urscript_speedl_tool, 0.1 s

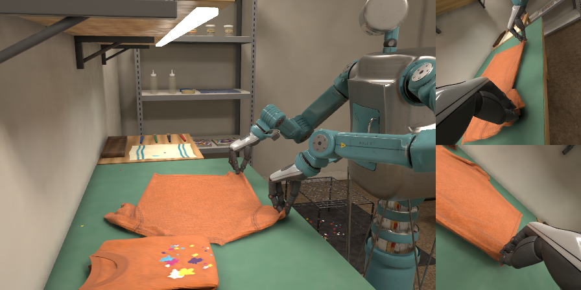R 76 385 1192, -6 100 0, -100 -6 -1, 0, tips 15 40 125, 22 51 126, 4 45 123. L 173 383 864, -3 100 2, 81 3 -58, 0, tips 16 -37 126, 21 -50 126, 8 -48 126. Base. Camera 414, 0 24 97, 100 0 0

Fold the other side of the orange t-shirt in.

speedl(in_tool([0.000, 0.000, 0.000, 0.00, 0.00, 0.00]), a=5) # right
rq_move(255) # right
set_thumb([0.000, 0.000, 0.000]) # right
set_index([0.000, 0.000, 0.000]) # right
set_middle([0.000, 0.000, 0.000]) # right
speedl(in_tool([-0.002, 0.037, -0.009, 0.01, 0.00, 0.09]), a=5) # left
rq_move(255) # left
set_thumb([0.000, 0.000, 0.000]) # left
set_index([0.000, 0.000, 0.000]) # left
set_middle([0.000, 0.000, 0.000]) # left
set_base([0.000, 0.000, 0.00])
